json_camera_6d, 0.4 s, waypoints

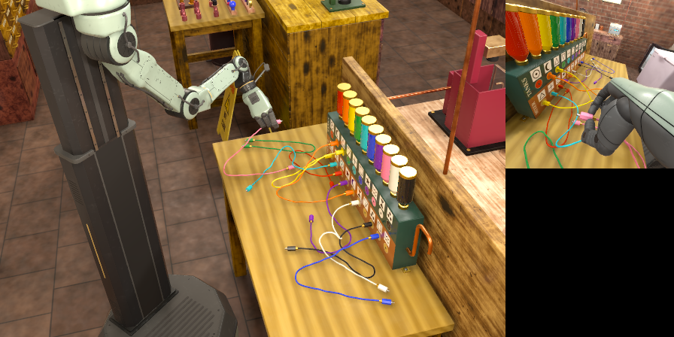R 87 -168 2101, 46 65 60, 18 59 -79, 2, tips 21 41 128, 25 69 131, 8 54 76, -14 52 67. Base. Camera 1331, -6 -79 -61
{"arm": {"position": [0.087, -0.168, 2.101], "rotation": [0.868, -0.473, -0.152, 0.184, 0.589, -0.787], "gripper": 0.002, "thumb": [0.021, 0.041, 0.128], "index": [0.025, 0.069, 0.131], "middle": [0.008, 0.054, 0.076], "ring": [-0.014, 0.052, 0.067]}, "base": [0.000, 0.000, 0.000]}

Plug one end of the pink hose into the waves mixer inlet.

{"arm": {"position": [0.052, -0.170, 2.082], "rotation": [0.790, -0.612, 0.045, 0.448, 0.525, -0.724], "gripper": 0.000, "thumb": [0.024, 0.056, 0.122], "index": [0.027, 0.055, 0.123], "middle": [0.008, 0.055, 0.075], "ring": [-0.014, 0.052, 0.067]}, "base": [0.000, 0.000, 0.000]}
